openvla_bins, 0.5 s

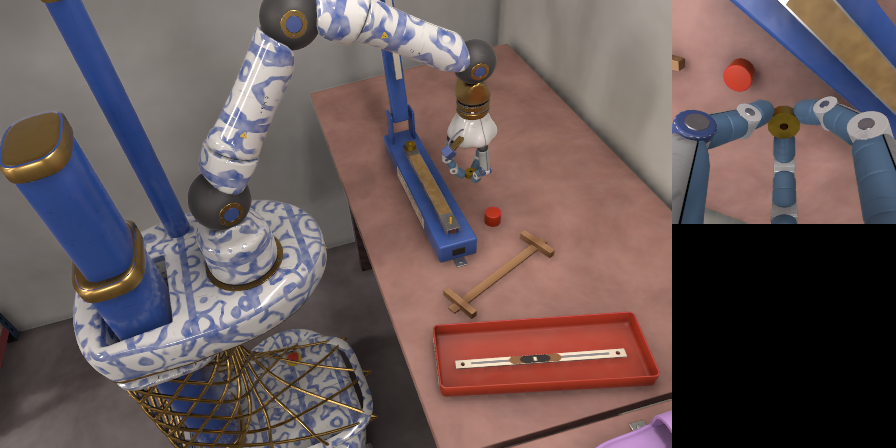R 276 -107 1130, 15 69 71, -37 -63 68, 19, tips 0 -17 146, 15 9 146, -16 9 146. Camera 1662, -15 -69 -71

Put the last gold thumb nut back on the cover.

91 177 91 123 108 108 8 128 128 128 128 128 128 128 128 128
